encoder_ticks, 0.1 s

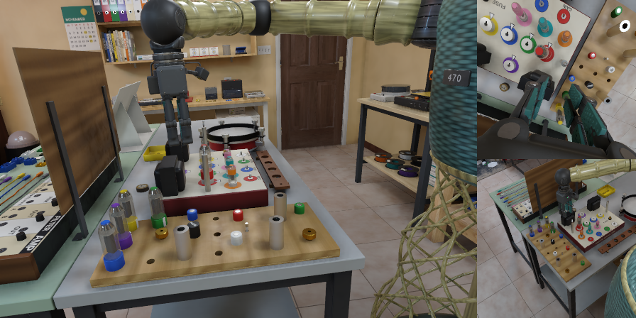R joints 99 40 80 103 -84 -85 52, 739 -125 202, -1 -1 -100, -17 99 -1, 40. Torso joints 666. Base. Camera 658 527 361, -7 -94 -33, -99 10 -6
3179,2504,2957,3224,1097,1079,2645,40,666,0,0,2048

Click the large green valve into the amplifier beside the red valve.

3162,2443,2960,3157,1091,1086,2587,40,667,0,0,2048
